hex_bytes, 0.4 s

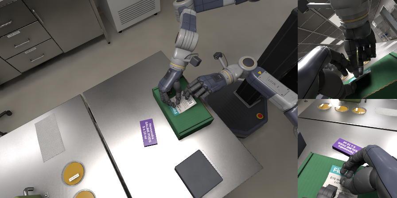R 37 626 294, 26 84 -47, -91 6 -40, 3, tips 15 37 125, 24 56 125, 6 55 124, -10 41 66, -21 40 59. L 92 613 316, -69 63 -35, 57 78 26, 20, tips 15 -29 124, 24 -63 125, 6 -63 125, -10 -40 66, -21 -39 60. Base. Camera 1617, -10 89 45, 99 11 0

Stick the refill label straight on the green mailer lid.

800800800800800800F1F80080080080080080080180E803800800800800800800803845798800800800CC8800800800800800800800800800800800800800800800800800800
